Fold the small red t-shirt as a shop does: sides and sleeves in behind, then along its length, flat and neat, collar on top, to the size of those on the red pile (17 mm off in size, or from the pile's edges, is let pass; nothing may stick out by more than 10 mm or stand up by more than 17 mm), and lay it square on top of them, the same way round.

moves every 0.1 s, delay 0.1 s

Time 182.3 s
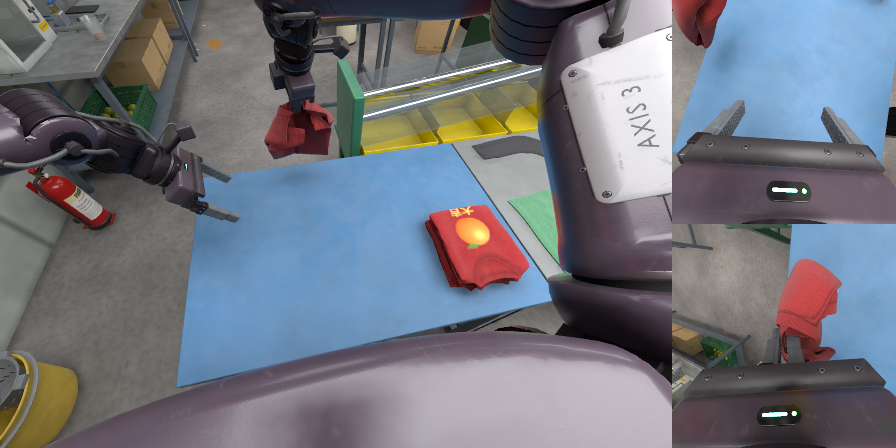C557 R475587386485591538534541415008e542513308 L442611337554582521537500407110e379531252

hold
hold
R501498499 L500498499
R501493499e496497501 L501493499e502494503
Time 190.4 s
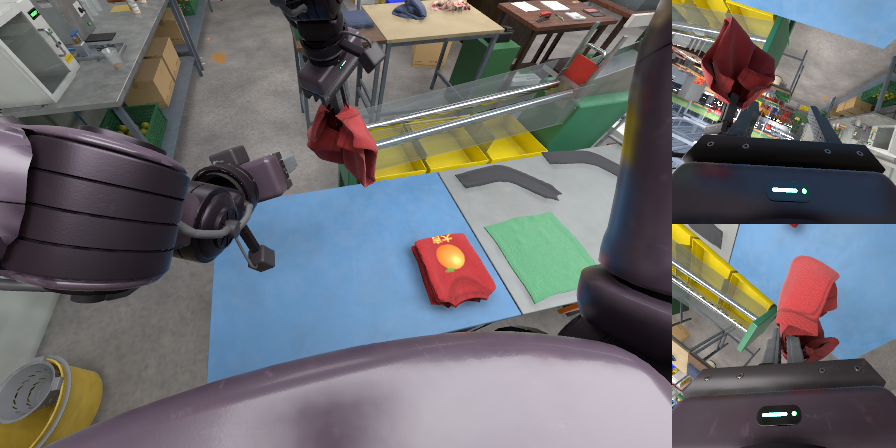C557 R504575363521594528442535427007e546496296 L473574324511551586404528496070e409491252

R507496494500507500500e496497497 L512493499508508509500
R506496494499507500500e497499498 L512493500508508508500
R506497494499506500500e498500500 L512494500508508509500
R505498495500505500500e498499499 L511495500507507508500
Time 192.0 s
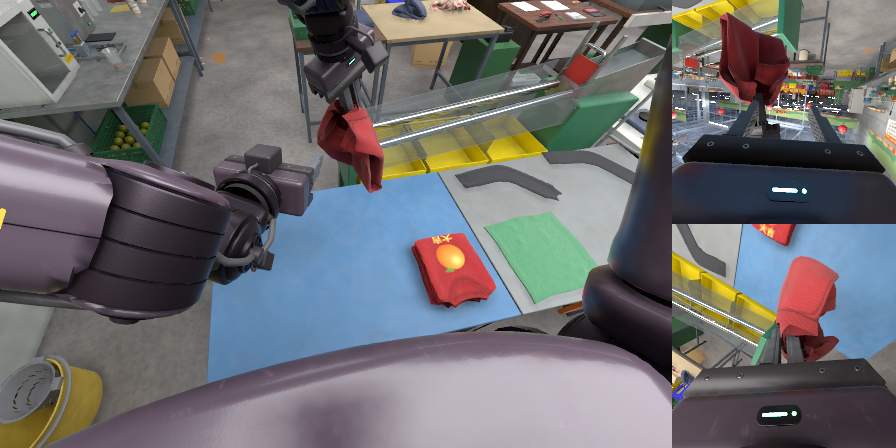C557 R508573359525594523430534437007e545492292 L483569326521534592403500522070e417489255

hold
hold
hold
hold
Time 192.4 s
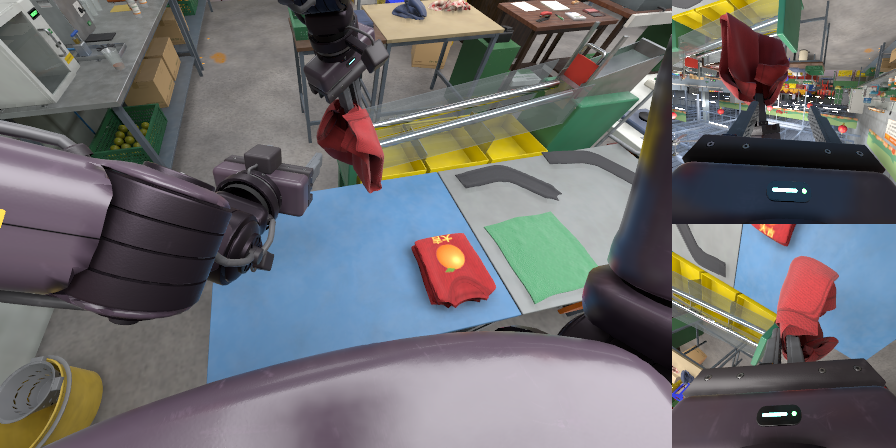C557 R508573359525594523430534437007e545493292 L483569326521534592403500522070e417489255

hold
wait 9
L502501502501500501476
L504502506502499503500
L506504509503498505500
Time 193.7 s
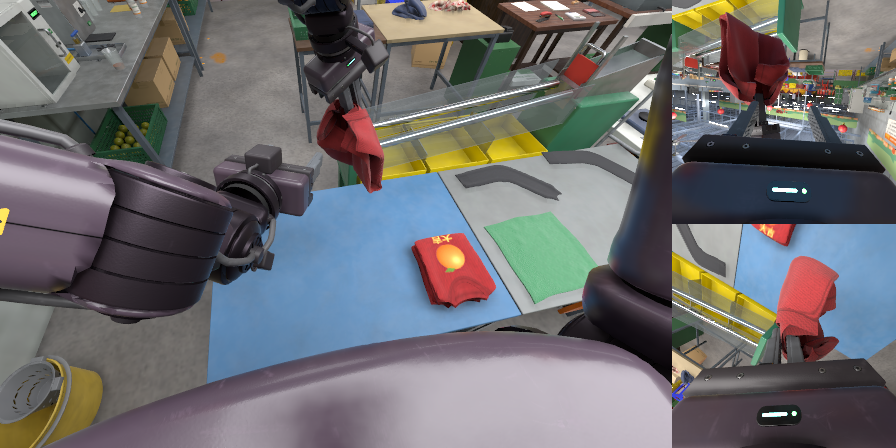C557 R508573359526594523430534437007e545493292 L483569327520534592402499522070e420489257

L507504511504498505500
L508505512504498505500
L507505513504498506500
L506505514504498507500
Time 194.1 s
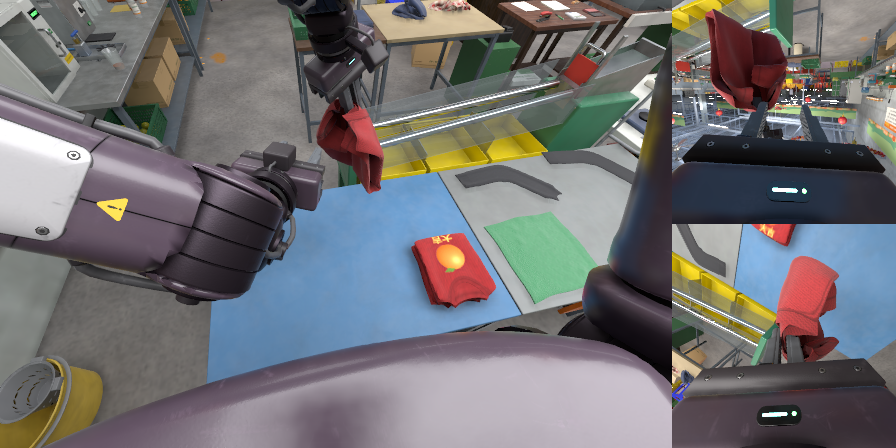C557 R508573359525594523430534437007e545492292 L486572333515530594402490519046e432490264

L506506514504497507500
L506506514504497506500
L507505514504498506500
L506504513504498506500
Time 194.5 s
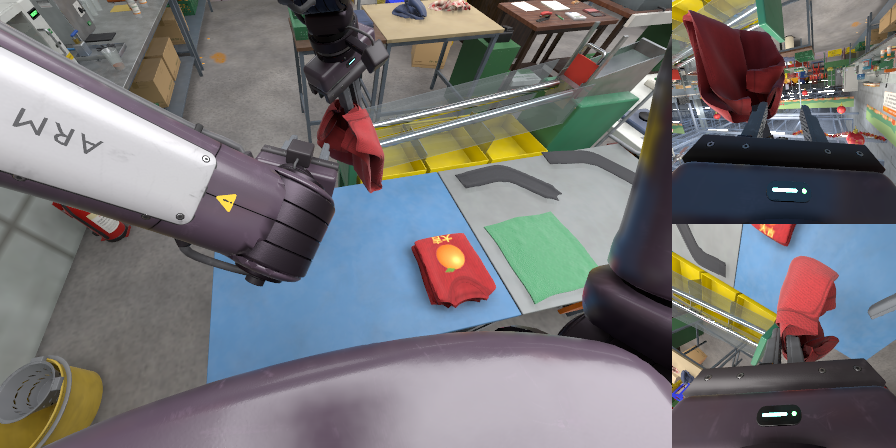C557 R508573359525594523430534437007e545492292 L489575340508526596403479514046e443493270

L505504511504498505500e521508508
L504504509503498504500
L503503506502499503500
L501501502
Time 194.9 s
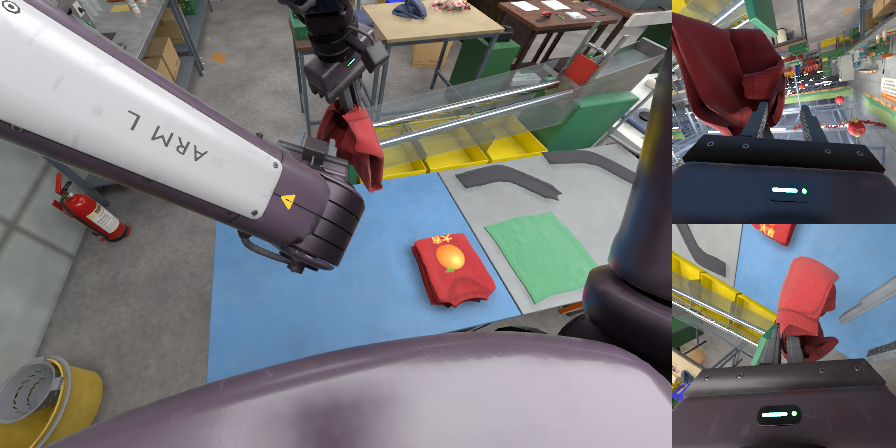C557 R508573359525594523430534437007e545492292 L491577345504522598405471510046e451497272

L500500499501500501500
L499499498
hold
hold
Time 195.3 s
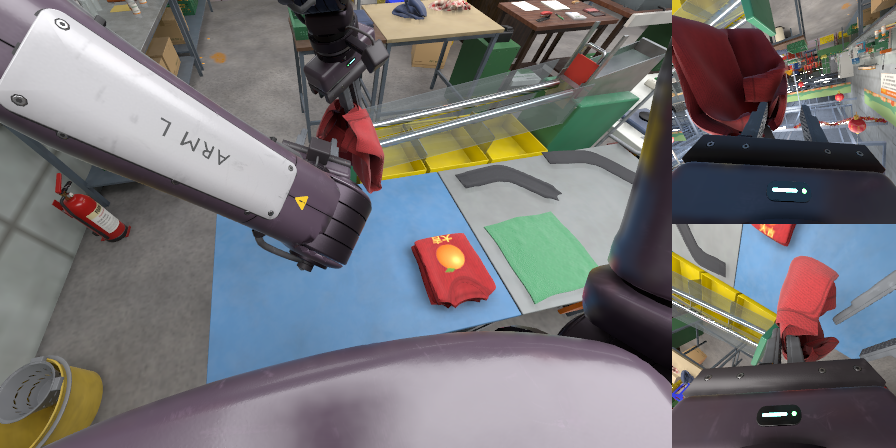C557 R508573359525594523430534437007e545492292 L491577346504521598405470510046e452497273

hold
L499499499
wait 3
L499500498
hold
